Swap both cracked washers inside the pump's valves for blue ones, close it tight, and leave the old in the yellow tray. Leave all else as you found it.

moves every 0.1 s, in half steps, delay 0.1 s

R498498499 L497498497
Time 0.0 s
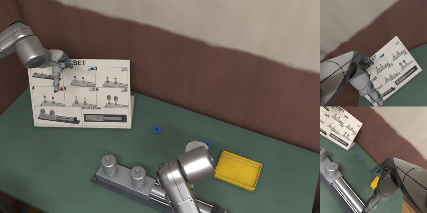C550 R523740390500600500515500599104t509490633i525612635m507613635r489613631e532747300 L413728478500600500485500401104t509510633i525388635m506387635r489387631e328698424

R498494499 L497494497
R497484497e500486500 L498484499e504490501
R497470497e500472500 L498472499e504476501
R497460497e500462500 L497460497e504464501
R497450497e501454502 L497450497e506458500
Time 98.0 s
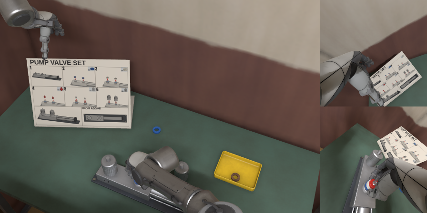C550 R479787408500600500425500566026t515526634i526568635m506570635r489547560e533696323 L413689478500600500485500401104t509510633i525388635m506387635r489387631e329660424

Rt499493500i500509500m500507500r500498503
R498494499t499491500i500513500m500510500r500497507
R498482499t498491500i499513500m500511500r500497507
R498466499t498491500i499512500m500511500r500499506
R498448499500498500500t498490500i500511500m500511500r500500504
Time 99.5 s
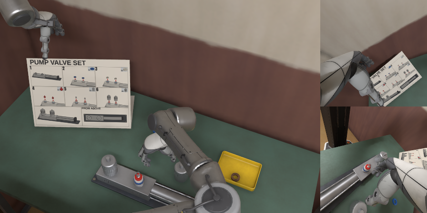C550 R502770415522598501402522501072t511507634i526594635m507595635r489543571e532695335 L413689478500600500485500401104t509510633i525388635m506387635r489387631e328660424

R570512519501440489500
R554526513500450492500
R536536508501462496500
R518534503501476496500
R504526499499490496500
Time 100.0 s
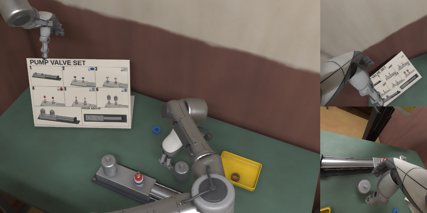C550 R518776420524596514416528453072t511507634i526594635m507595635r489543571e531702344 L413689478500600500485500401104t509510633i525388635m506387635r489387631e328660424

R499514498499496498500
hold
hold
hold
hold
R498508499t500501500i500498500m500498500
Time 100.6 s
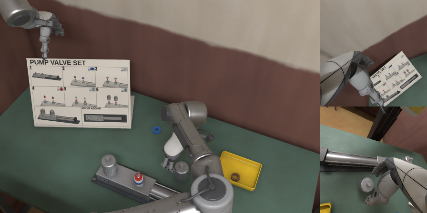C550 R519780421524596515419529449072t511507634i526594635m507595635r489543571e530704345 L413689478500600500485500401104t509510633i525388635m506387635r489387631e328660424

R498520501t501504500i500495500m500495500
R498530501i500496500
R498538501
R498544499i500499500
R497544497t500507500i500495500m500496500r500500499e496520514
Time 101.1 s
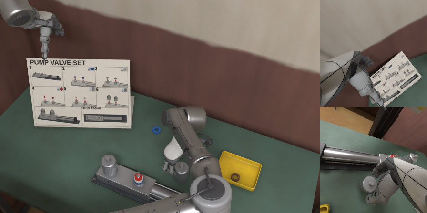C550 R519788421524596515419529449064t512510634i525590635m506590635r489543571e530707346 L413689478500600500485500401104t509510633i525388635m506387635r489387631e328660424

R497534497t500501500i500499500m501500500r500500501
R498520499i500501500m500501500
Rt500498500r500500501
R498500499
hold
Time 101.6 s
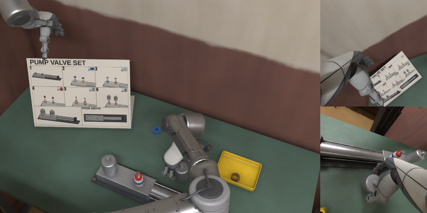C550 R519795421524596515419529449062t512512634i526590635m507590635r489543572e530711348 L413689478500600500485500401104t509510633i525388635m506387635r489387631e328660424

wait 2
Rt501503500i500497500m500496500
Rt501505500i500495500m500495500
Ri500495500m500495500
Rt501504500i500495500m500495500
Rt501504500i500499500m501500500
Rt501515498i499493499m500493498r500500498
Rt503532492i499485497m500485495r500500497
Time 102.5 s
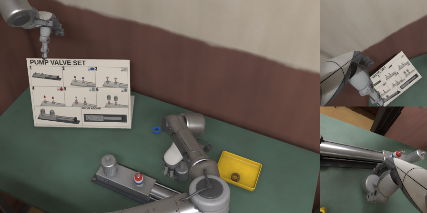C550 R519795421525596515419529449053t513516634i526585636m507585636r489543572e530711348 L413689478500600500485500401104t509510633i525388635m506387635r489387631e328660424

Rt504544485i498477495m499478493r500500497
Rt504542486m499478493r500500497
Rt504543485i497475494m499475492r500500497
Rt504542485r500500497
Rt504542485r500500497
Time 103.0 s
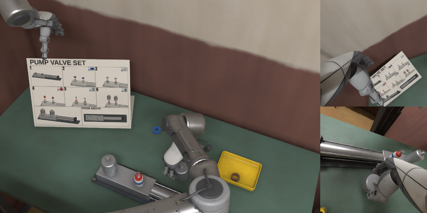C550 R519795421524596515419529449047t514521634i526584635m506584635r489543567e530711348 L413689478500600500485500401104t509510633i525388635m506387635r489387631e328660424

Rt504542485r500501497
R499492498498500501500t504542485r500501497
R499482498495500506500t504542485r500501497
R495466497496494507500t504542485
R491448497499486502500t504542485r500501498
